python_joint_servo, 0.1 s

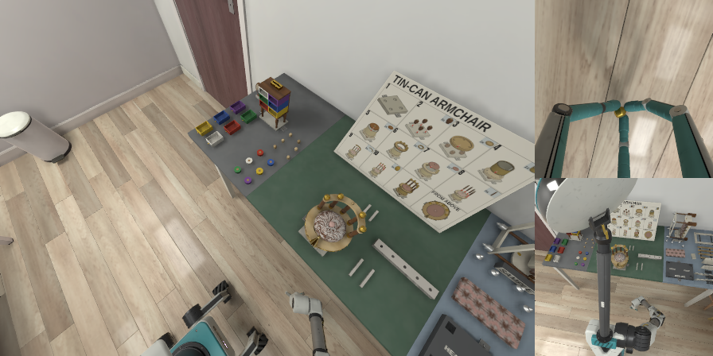R joints 60 28 -77 57 -133 48 56, 512 -161 42, 0 0 -100, -96 26 0, 10, tips 0 -12 199, 6 3 197, -13 7 199. Torso joints 22. Base. Camera 488 41 1453, 30 33 -89, 74 -68 -1
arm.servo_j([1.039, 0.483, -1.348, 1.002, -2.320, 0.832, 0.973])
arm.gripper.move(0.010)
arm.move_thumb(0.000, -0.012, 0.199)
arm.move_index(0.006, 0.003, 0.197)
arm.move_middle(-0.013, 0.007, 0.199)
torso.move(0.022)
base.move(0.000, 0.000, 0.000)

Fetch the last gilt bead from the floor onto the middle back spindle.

arm.servo_j([1.034, 0.490, -1.351, 1.026, -2.333, 0.839, 0.995])
arm.gripper.move(0.000)
arm.move_thumb(0.000, -0.006, 0.197)
arm.move_index(0.004, 0.002, 0.196)
arm.move_middle(-0.006, -0.001, 0.196)
